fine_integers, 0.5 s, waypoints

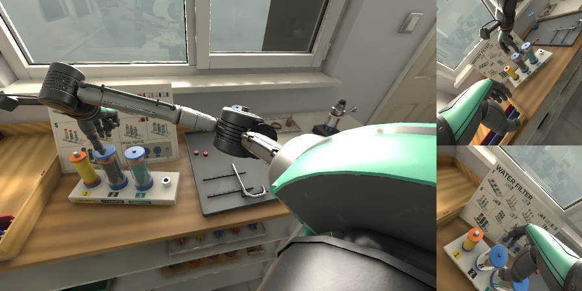R 591 -132 208, 0 1 -100, 88 -48 0, 63, tips 11 7 124, 25 86 126, 6 86 125, -10 41 58, -22 40 53. L 496 155 261, -1 -1 -100, -58 81 0, 50, tips 15 -14 124, 21 -79 125, 4 -79 125, -12 -80 122, -27 -82 109. Base. Head -45 37. Camera 93 -61 542, 52 -57 -64, -71 -70 5
59101,-13200,20754,-26990,-15928,-84,6327,1143,744,12402,2542,8553,12564,635,8589,12544,-991,4074,5845,-2192,4028,5299,49646,15466,26111,9551,-29807,27,4985,1503,-1437,12431,2097,-7917,12522,404,-7926,12543,-1242,-8027,12164,-2723,-8166,10944,0,0,0,-7923,6431

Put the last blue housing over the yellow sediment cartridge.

58324,-28790,21312,-26129,-17295,-64,6724,1412,532,12399,2372,8796,12556,632,8816,12537,-986,4061,6486,-2136,3948,5875,49633,15429,26121,9552,-29810,21,5023,1515,-1413,12431,2096,-7911,12524,407,-7984,12512,-1246,-8032,12161,-2749,-8224,10919,-3,11,2,-7923,6431
